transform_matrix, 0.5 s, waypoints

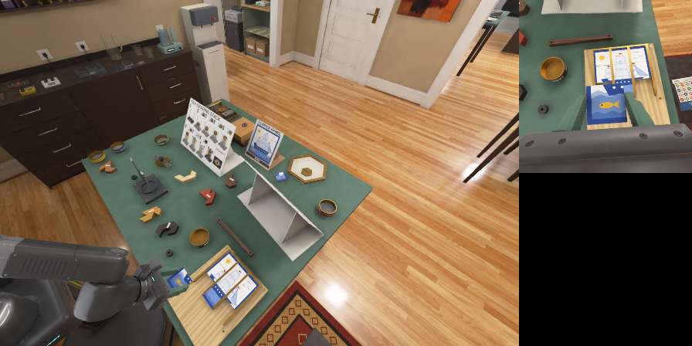R 377 424 1025, 5 57 -82, 100 -9 0, 57. Base. Camera 705 440 1728, -46 50 -73, 74 67 -1
matrix: 0.069 0.996 0.052 0.377 0.815 -0.086 0.572 0.424 0.575 0.003 -0.818 1.025; gripper: 0.057
base: 0.000 0.000 0.000

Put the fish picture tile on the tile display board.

matrix: 0.073 0.996 0.047 0.368 0.820 -0.086 0.565 0.416 0.567 -0.002 -0.823 0.922; gripper: 0.049
